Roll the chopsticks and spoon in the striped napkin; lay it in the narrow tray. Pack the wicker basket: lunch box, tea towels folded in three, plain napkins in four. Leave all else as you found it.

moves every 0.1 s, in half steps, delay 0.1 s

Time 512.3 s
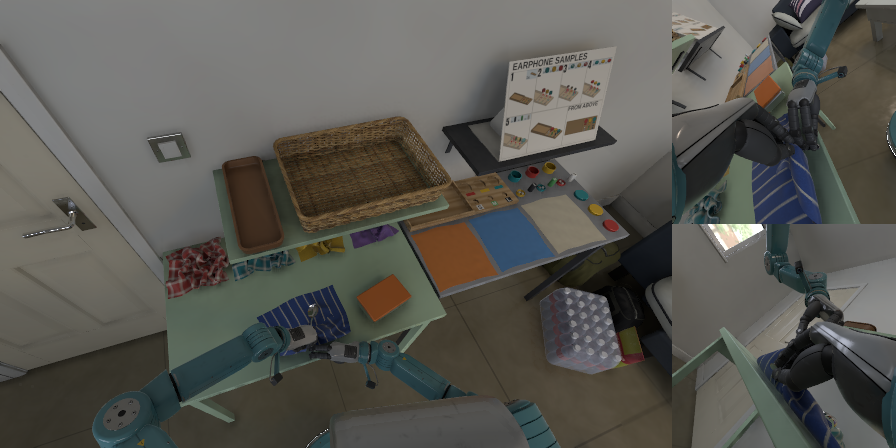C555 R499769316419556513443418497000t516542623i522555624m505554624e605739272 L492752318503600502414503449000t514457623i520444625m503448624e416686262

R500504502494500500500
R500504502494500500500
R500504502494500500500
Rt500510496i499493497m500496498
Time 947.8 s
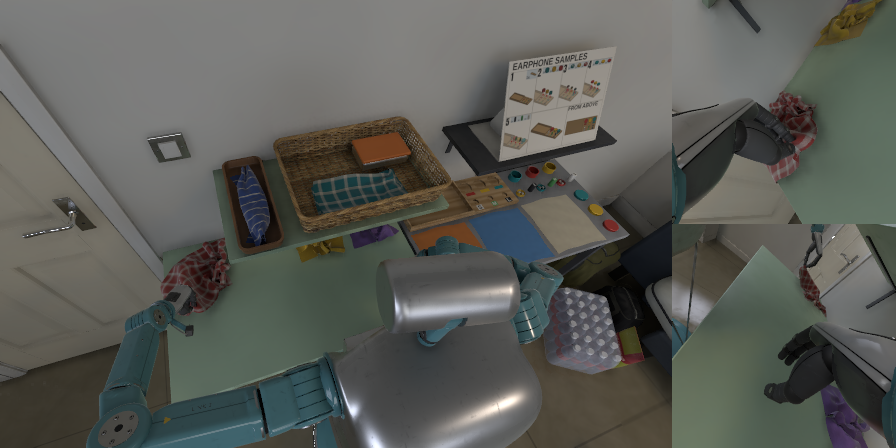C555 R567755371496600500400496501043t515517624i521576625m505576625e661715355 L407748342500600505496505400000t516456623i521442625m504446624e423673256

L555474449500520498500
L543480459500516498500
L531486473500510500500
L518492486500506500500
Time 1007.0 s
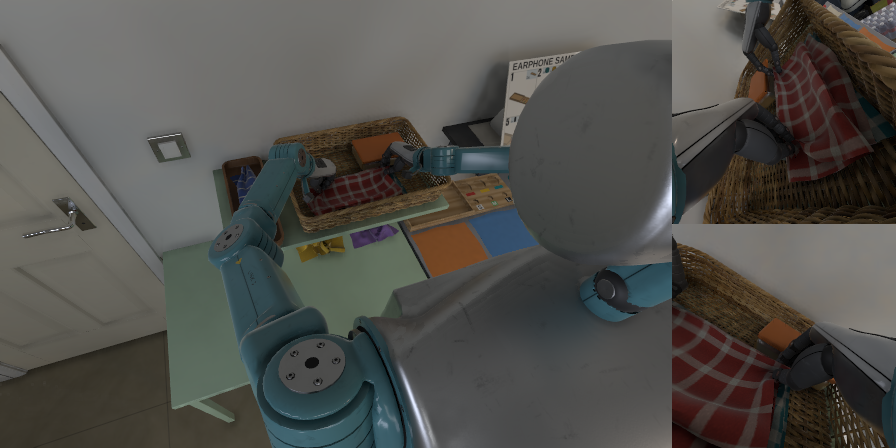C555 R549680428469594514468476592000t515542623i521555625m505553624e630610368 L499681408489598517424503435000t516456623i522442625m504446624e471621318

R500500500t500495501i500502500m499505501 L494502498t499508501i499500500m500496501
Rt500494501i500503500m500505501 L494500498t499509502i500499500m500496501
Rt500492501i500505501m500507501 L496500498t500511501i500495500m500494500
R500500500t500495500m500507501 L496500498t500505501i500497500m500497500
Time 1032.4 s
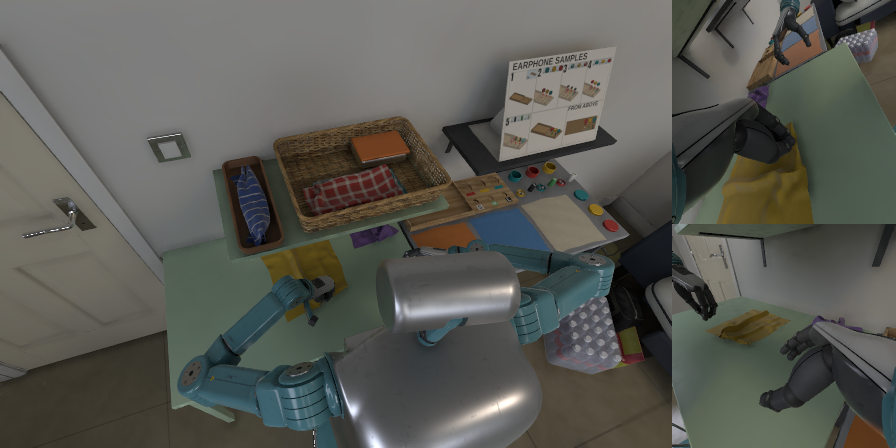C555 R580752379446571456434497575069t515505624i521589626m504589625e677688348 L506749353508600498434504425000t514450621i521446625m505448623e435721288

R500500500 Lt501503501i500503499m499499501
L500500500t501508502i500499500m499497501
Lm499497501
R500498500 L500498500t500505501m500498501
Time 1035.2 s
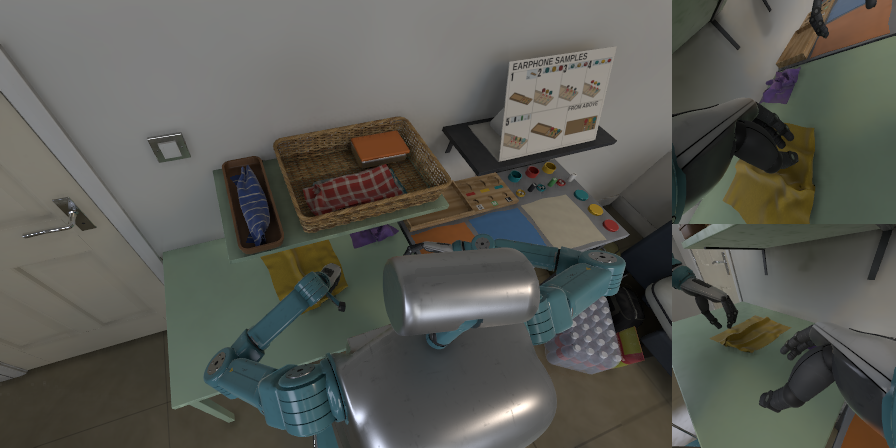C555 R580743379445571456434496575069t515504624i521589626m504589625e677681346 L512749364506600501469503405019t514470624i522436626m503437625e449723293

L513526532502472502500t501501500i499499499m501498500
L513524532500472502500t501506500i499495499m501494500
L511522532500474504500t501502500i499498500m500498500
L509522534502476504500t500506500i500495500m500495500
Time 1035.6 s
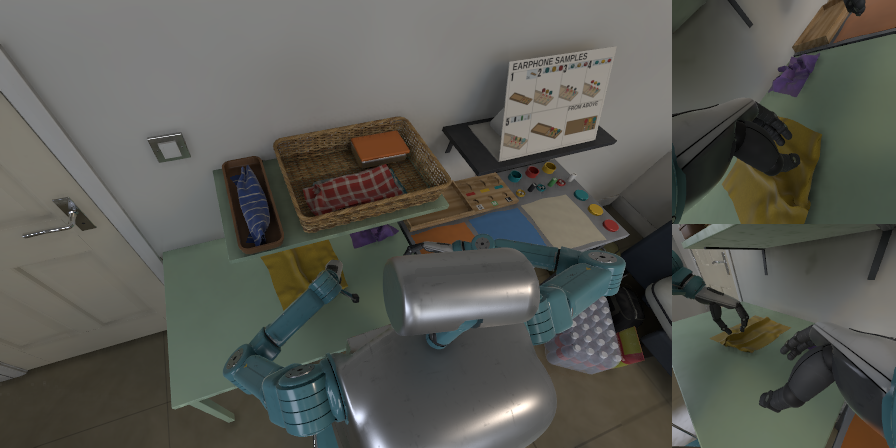C555 R580743379445571456434496575069t515504624i521589626m504589625e677681346 L515755371505600503490503401027t515474624i521432625m504432625e458729297

L507522536502478502500t500501500i500499500m500499500
L505522538500480502500t500507500i500494500m500494500
L503522544500478502500t500501500i500499500m500499500
L503522548500478502500t500506500i500494500m500494500
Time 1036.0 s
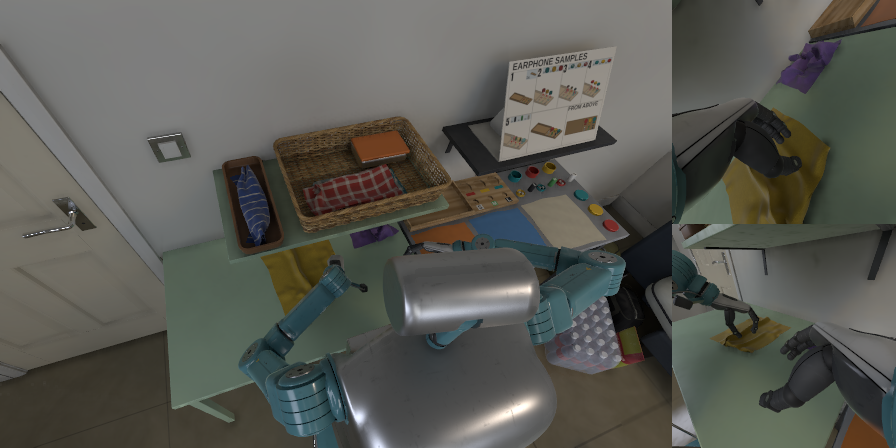C555 R580743379445571456434496575069t515504624i521589626m504589625e677681346 L516759379502600503506503400036t515479624i521427625m504427625e466731301

L501522548500478502500t500501500i500499500m500499500
L501520546500480502500t500505500i500495500m500495500
L501520546500482502500t500501500i500499500m500499500
L499518542500484502500t500504500i500496500m500496500
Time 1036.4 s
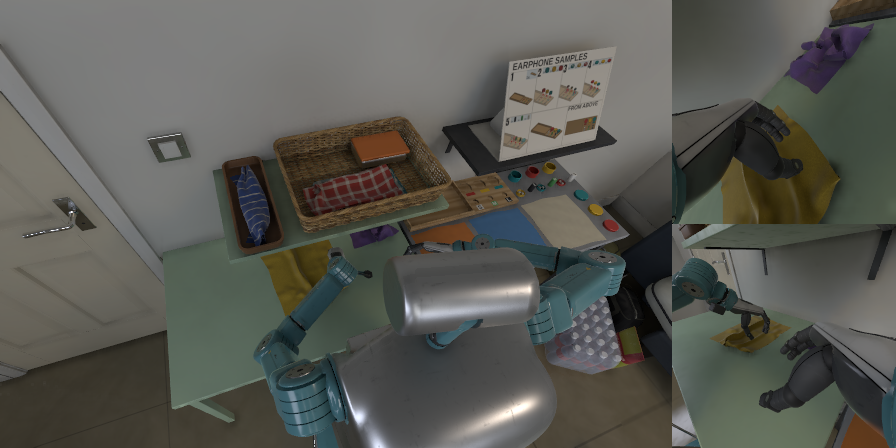C555 R580743379445571456434496575069t515504624i521589626m504589625e677681346 L517764389500600503522503402044t515482624i521424625m504424625e475732308

L499516538500486502500t500501500i500499500m500499500e523490527
L501512528500488500500t500504500i500497500m500497500
L501508522500490500500
L500504512
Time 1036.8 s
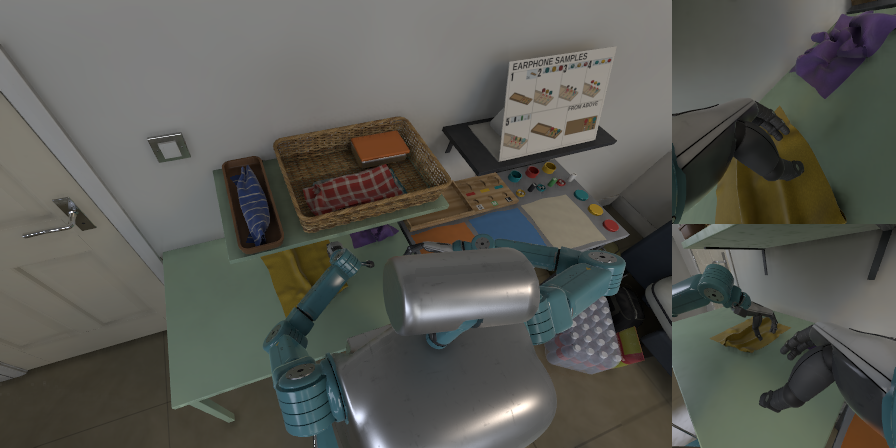C555 R580743379445571456434496575069t515504624i521589626m504589625e677681346 L516767396499600502532502405049t515485624i521421625m504421625e480730313

L500502504
hold
hold
L500504500
L500508498
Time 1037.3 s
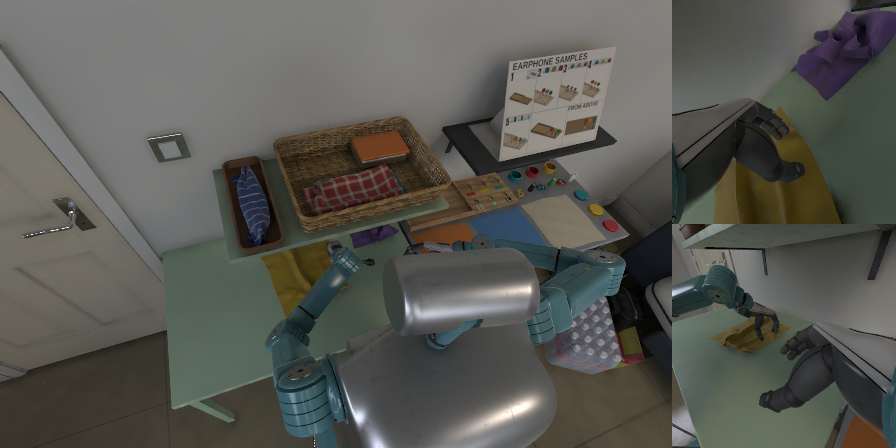C555 R580743379445571456434496575069t515504624i521589626m504589625e677681346 L516768398499600502533502406052t515487624i521420625m504420625e481730314

L502512498
L502514498
L502516498
L502514496
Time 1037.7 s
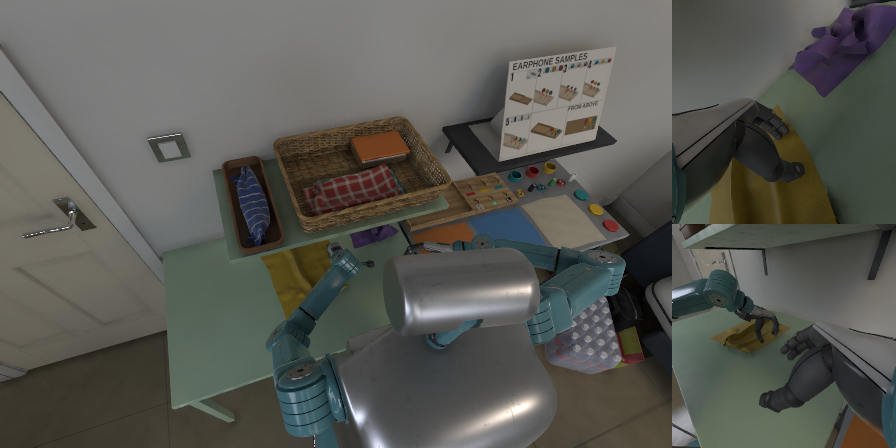C555 R580743379445571456434496575069t515504624i521589626m504589625e677681346 L517770397499600502533502406052t515487624i521420625m504420625e482730314

L502512498
L500508500
hold
Lt502500501
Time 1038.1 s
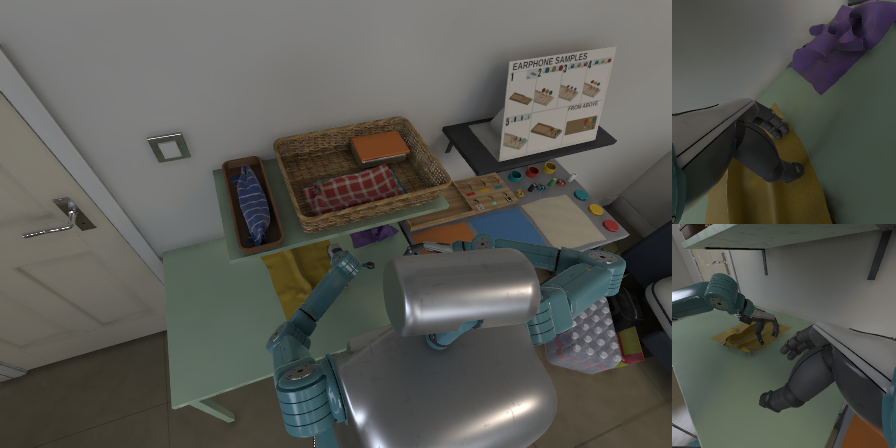C555 R580743379445571456434496575069t515504624i521589626m504589625e677681346 L517772397499600502533502406052t514487624i521420625m504420625e482731313

L500508498
Lt502499501
Lt502494500i500503500m500502500
Lt502489499i500507499m500504499
Lt502486498i500509499m500505499
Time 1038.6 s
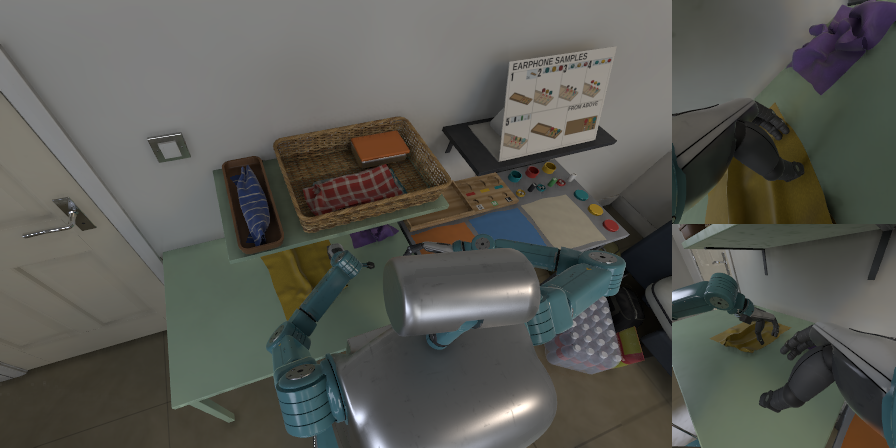C555 R580743379445571456434496575069t515504624i521589626m504589625e677681346 L517772397499600502533502405049t514486624i521422625m504421625e482731313

Lt502484498i500509499m500505499
Lt502486498i500507499m500506499
Lt501493500
Lt500499500i500501500m500503500
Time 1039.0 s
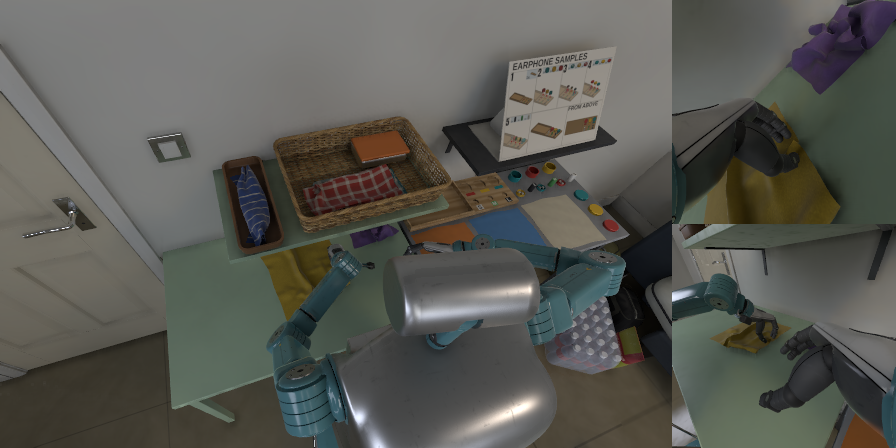C555 R580743379445571456434496575069t515504624i521589626m504589625e677681346 L517772397499600502533502405025t516470622i521432624m504428624e482731313

Lt500502501i500500501m500502501
Lt500503501i500499501m500501501
Lt500506502i500497501m500499501
L498506500t500509502i500495501m500497501
Lt499510502i500494501
Lt499511501m500497500
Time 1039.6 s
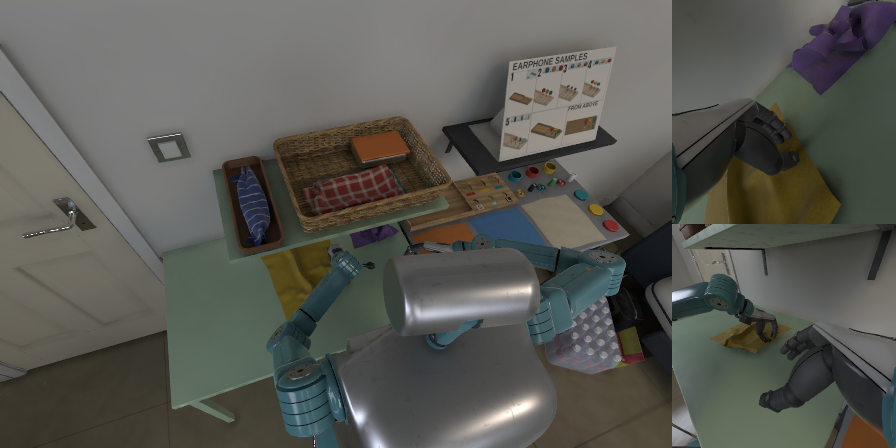C555 R580743379445571456434496575069t515504624i521589626m504589625e677681346 L517772397499600503533503406026t516470623i521431625m504429625e482731313

Lt499511501i500497500
Lt500511501i500499500m500499500
Lt500510501
Lt500501501i500502500
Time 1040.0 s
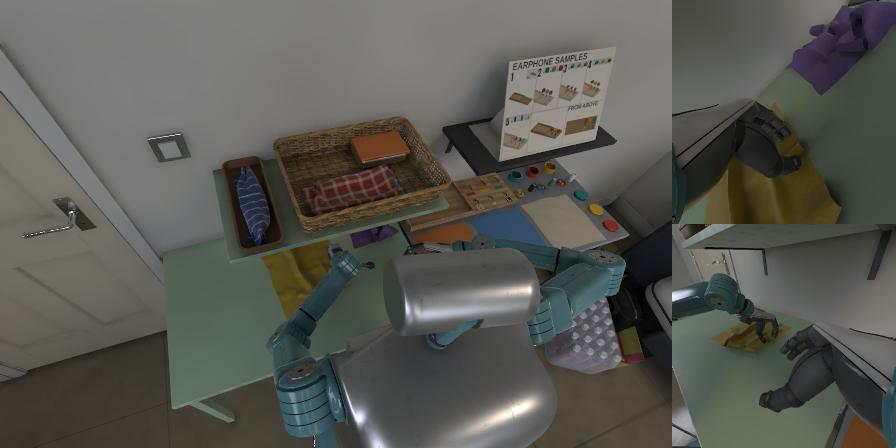C555 R580743379445571456434496575069t515504624i521589626m504589625e677681346 L517772397499600502533503406036t515477624i521426625m504426625e482731313

Lt501494499i500505499m500502499
Lt501487498i500508498m500504499
Lt502484497i500509498m500505499
Lt502479494i499511497m500507498
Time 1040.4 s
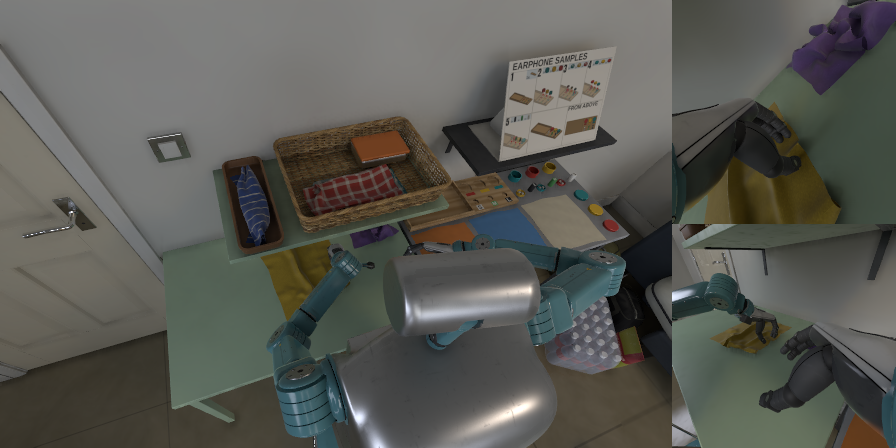C555 R580743379445571456434496575069t515504624i521589626m504589625e677681346 L517772397499600502533502406030t515474623i521431625m504428625e482731313

Lt502484495i499510497m500507498
Lt500493498i500505499m500505499
Lt499503502i500500501m500502501
Lt499505503i500499502
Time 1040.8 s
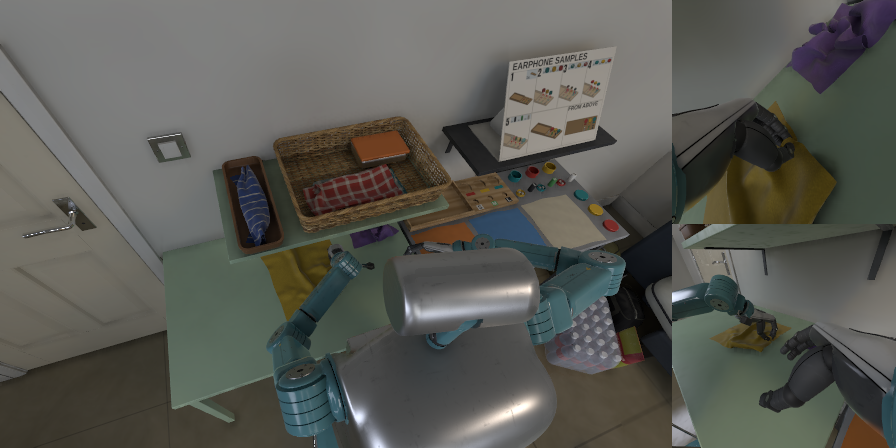C555 R580743379445571456434496575069t515504624i521589626m504589625e677681346 L517773397499600502533502406003t517457619i520441622m504436623e482731313

Lt499505502
Lt500502501i500499501m500501501
Lt500501501
Lt500499500i501500500
Lt501493498i500504499m500503500
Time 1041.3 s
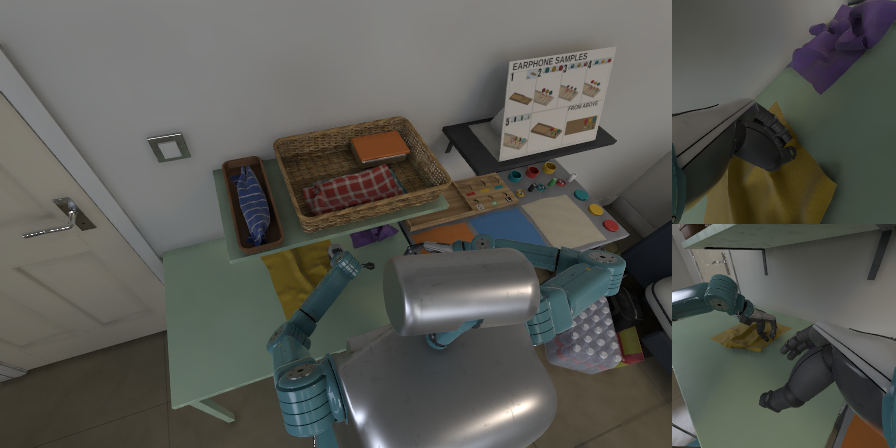C555 R580743379445571456434496575069t515504624i521589626m504589625e677681346 L517772397499600503533503406007t516461622i520441623m504437624e482731313

Lt501488496i500508498m500505499
Lt502481492i499512496m500507498
Lt502481491i499513495m500507498
Lt503480490i499515494m500506498
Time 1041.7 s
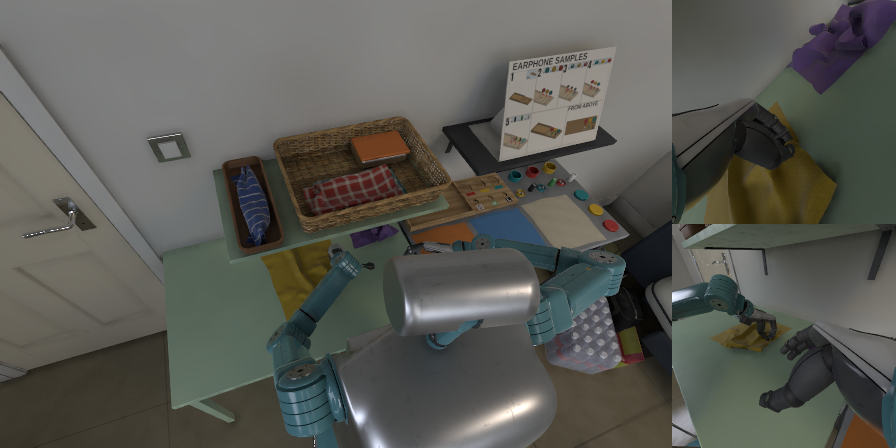C555 R580743379445571456434496575069t515504624i521589626m504589625e677681346 L517772397499600503533503406000t516457621i520443623m504442623e482731313

Lt503480490m500505498
Lt504479490i500516493
Li500517493m501505498
Lt504479490
Lt504479490
Lt504478489m500505498
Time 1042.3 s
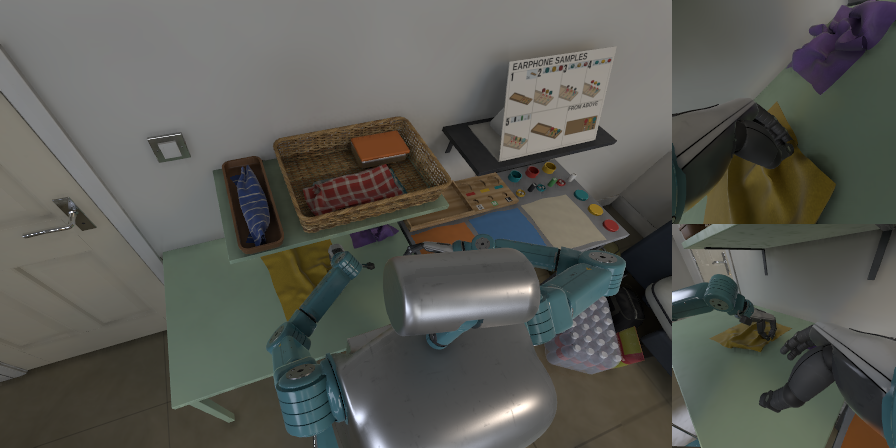C555 R580743379445571456434496575069t515504624i521589626m504589625e677681346 L517772397499600503533503406000t514456621i519443624m505445623e482731313

Li501518492
hold
hold
Lt504478489m500506498
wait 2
Li498518492
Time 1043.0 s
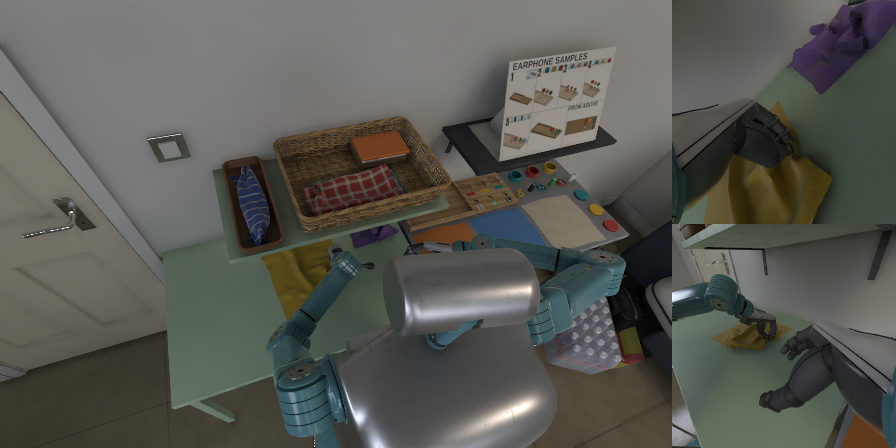C555 R580743379445571456434496575069t515504624i521589626m504589625e677681346 L517772397499600503533503406000t514455621i521444624m504445623e482731313

hold
L500502498
L498498498t505478489
L498492498m501506497
L500486500
L502484500
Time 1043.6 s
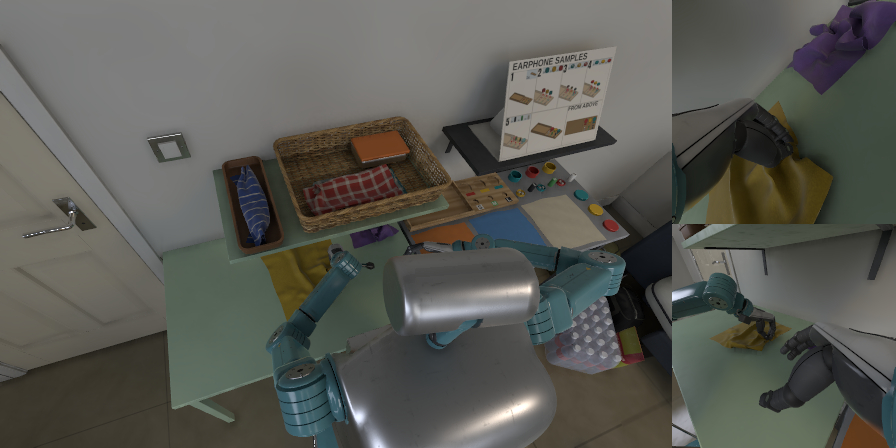C555 R580743379445571456434496575069t515504624i521589626m504589625e677681346 L517771396499600502533502406000t513455621i520444624m504445623e482731313

L502484498
L500482498
L500482498
L502484496
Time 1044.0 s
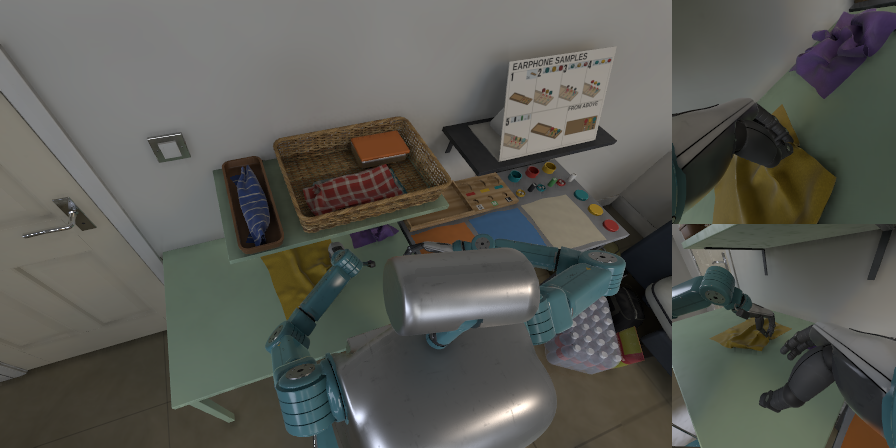C555 R580743379445571456434496575069t515504624i521589626m504589625e677681346 L517768396499600502533502406000t513455621i520444624m504445623e482731313

L504484492502500498500
L504484488502500496500
L506484484502500496500
L508482480502500494500
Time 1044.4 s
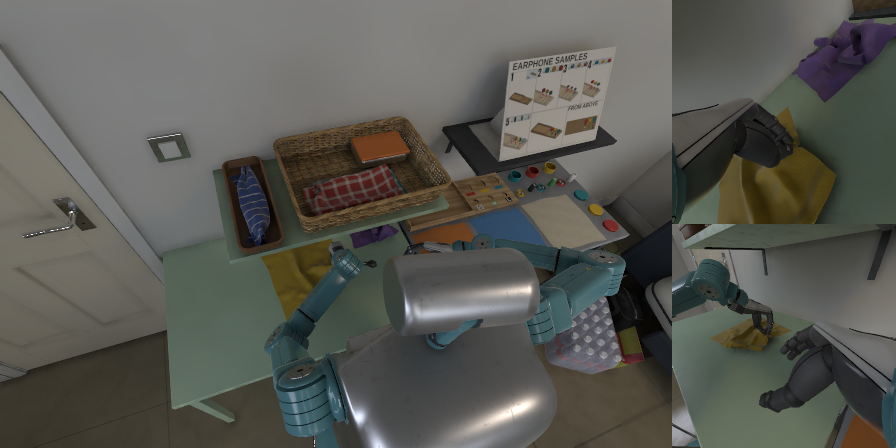C555 R580743379445571456434496575069t515504624i521589626m504589625e677681346 L518764394501600504533503406000t513455621i520444624m504445623e481731312

L507482478502500492500
L509482476504500492500e488506484
L511482474504500492500e488506484
L509482472504500490500
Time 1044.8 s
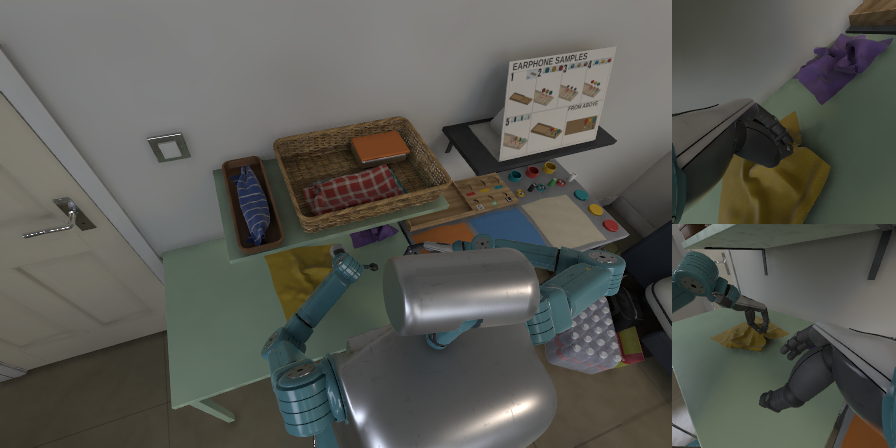C555 R580743379445571456434496575069t515504624i521589626m504589625e677681346 L520760389506600506533504406000t513455621i520444624m504445623e479732309

L509482472504500490500
L509480474504500490500
L509480474502500492500
L509478474502500490500
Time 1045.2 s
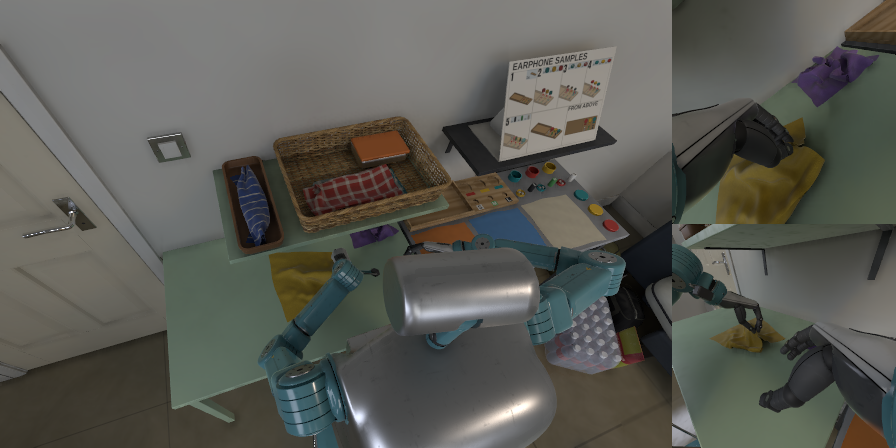C555 R580743379445571456434496575069t515504624i521589626m504589625e677681346 L522756384514599509533504406000t513455621i520444624m504445623e477734305

L511476472504500490500
L511472470504502488500
L511470468504502488500
L511470464504500486500
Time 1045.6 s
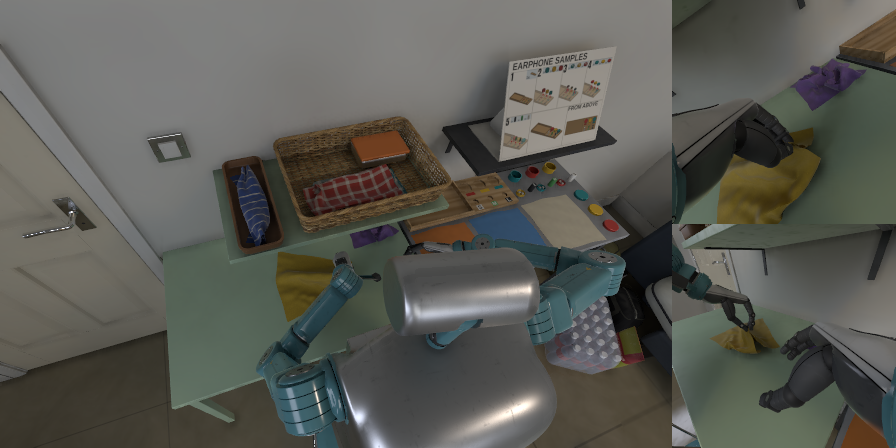C555 R580743379445571456434496575069t515504624i521589626m504589625e677681346 L525750377522597511533504406000t513455621i520444624m504445623e477736301

L511468464506500486500
L511466464506500486500
L511468466504500486500e494504482
L511470468504500486500
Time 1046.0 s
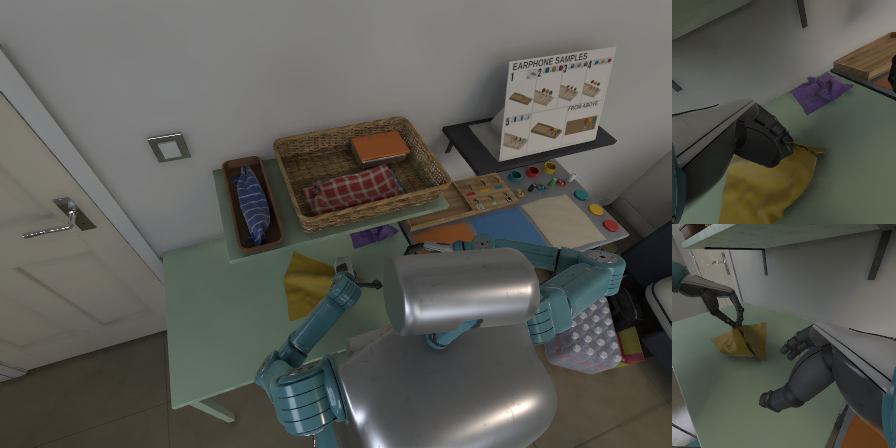C555 R580743379445571456434496575069t515504624i521589626m504589625e677681346 L528743370532594515533504406000t513455621i520444624m504445623e476738296

L511472470504502486500
L511476472504502488500
L509478476504500492500
L506484482502500494500
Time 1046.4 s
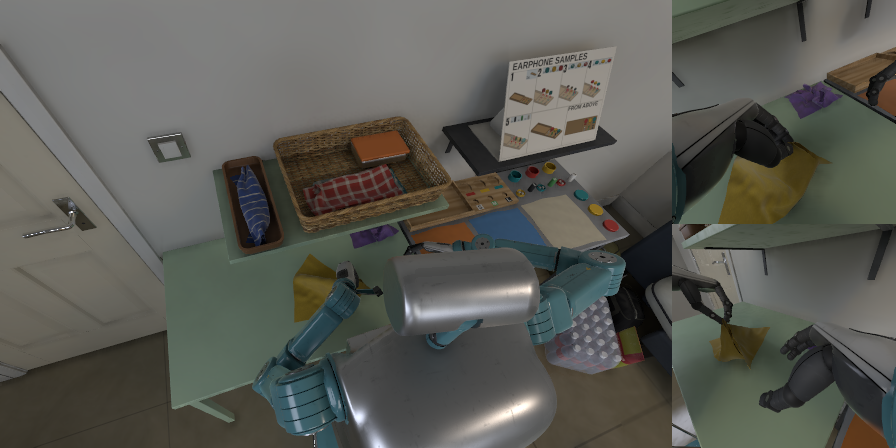C555 R580743379445571456434496575069t515504624i521589626m504589625e677681346 L530737363540590518533504406000t513455621i520444624m504445623e475739292

L504488488502500494500
hold
hold
hold
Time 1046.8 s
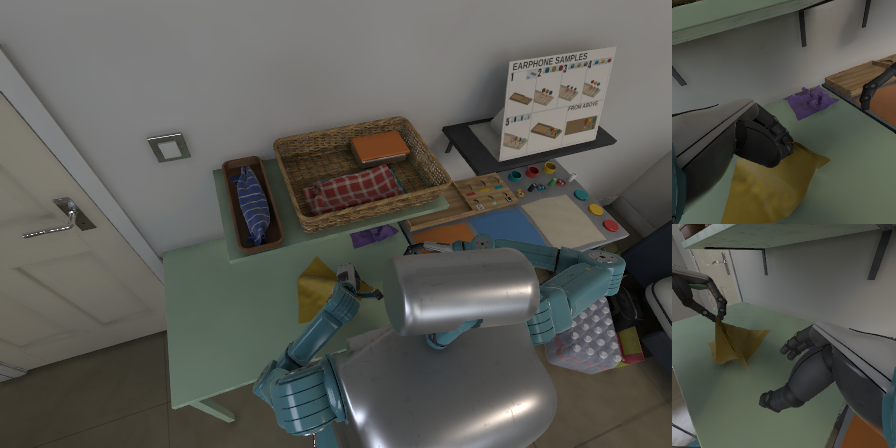C555 R580743379445571456434496575069t515504624i521589626m504589625e677681346 L531735361543588519533504406000t513455621i520444624m504445623e476739290

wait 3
R500498500
R500494500 L500494500
R500486500e500492496 L500486498e512490494
R500478500e500486494 L500476498e518482486
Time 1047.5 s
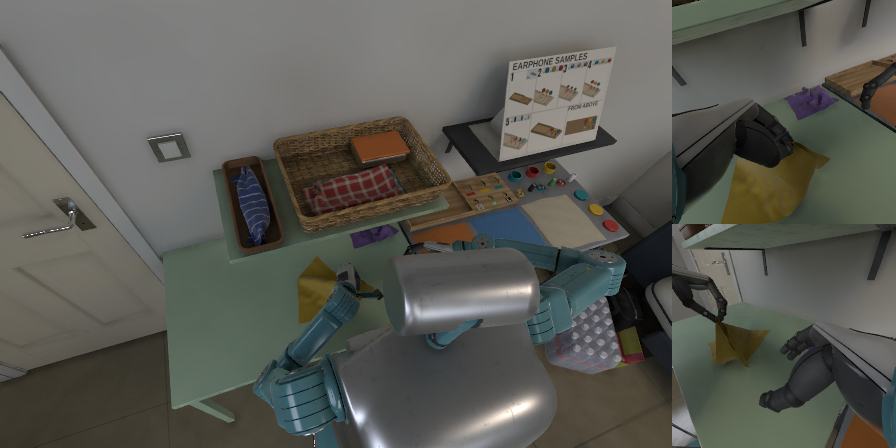C555 R580742379445571456434496575069t515504624i521589626m504589625e677680346 L531735361543588519533504406000t513455621i520444624m504445623e476739290

R500470498e500480492 L502470498e518472486
R500466498e500474492 L502466500e514466488
R500458502e500468492 L500460502e514460490
R500452502e502464490 L500452500e516458494
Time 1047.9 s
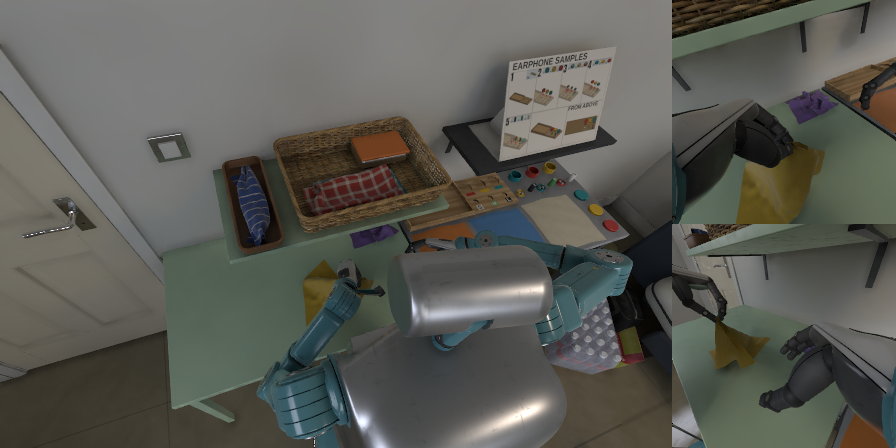C555 R580736379445571456434496575069t515504624i521589626m504589625e677676344 L531728361543588519533504406000t513455621i520444624m504445623e479734288

R500446498e502462490 L500444500e516458498
R500448500e502462490 L500448500e514456496
R500452500e500464492 L500454500e510456494
R500458500e500466494 L500458500e508458492
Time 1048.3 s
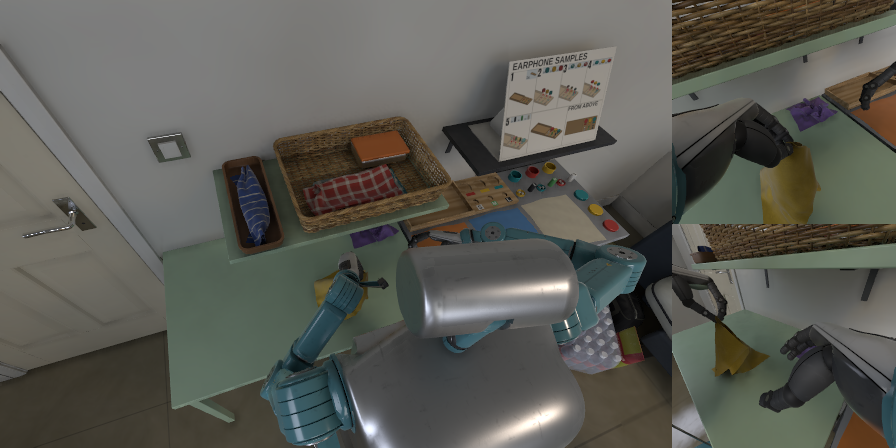C555 R580725379445571456434496575069t515504624i521589626m504589625e678668342 L531717361543588519533504406000t513455621i520444624m504445623e482724287

R500458500e500466494 L500458500e508458494
R500458500e500466494 L500456500e508458494
R500460500e500466494 L500458500e506458492
R500460500e500466494 L500458500e506458492
